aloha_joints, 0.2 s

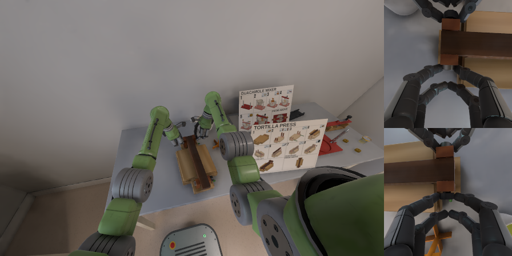R joints 5 29 62 1 62 -127 39, 600 -174 95, -14 30 -94, 99 7 -13, 25, tips 18 -22 147, 18 18 144, -18 8 141, -18 -7 142. L joints -18 16 62 23 54 -114 63, 590 -44 92, 3 -30 -95, -100 -9 0, 17, tips 18 17 147, 18 -16 147, -18 -6 143, -18 6 143. Torso joints 734. Base. Camera 113 -18 730, 66 -15 -74, -22 -98 0
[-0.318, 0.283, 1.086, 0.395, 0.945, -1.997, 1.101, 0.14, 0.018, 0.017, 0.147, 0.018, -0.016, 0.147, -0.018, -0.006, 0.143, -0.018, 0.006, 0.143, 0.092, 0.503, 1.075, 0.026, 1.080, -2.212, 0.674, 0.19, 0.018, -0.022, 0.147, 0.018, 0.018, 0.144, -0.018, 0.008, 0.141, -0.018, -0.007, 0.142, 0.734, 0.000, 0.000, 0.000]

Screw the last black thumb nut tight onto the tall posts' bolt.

[-0.316, 0.279, 1.091, 0.397, 0.947, -1.999, 1.103, 0.02, 0.019, 0.004, 0.142, 0.017, 0.002, 0.140, -0.018, 0.000, 0.140, -0.018, 0.000, 0.140, 0.095, 0.400, 1.163, 0.077, 1.065, -2.180, 0.645, 0.29, 0.018, -0.026, 0.146, 0.018, 0.027, 0.146, -0.018, 0.021, 0.145, -0.018, -0.020, 0.145, 0.734, 0.000, 0.000, 0.000]
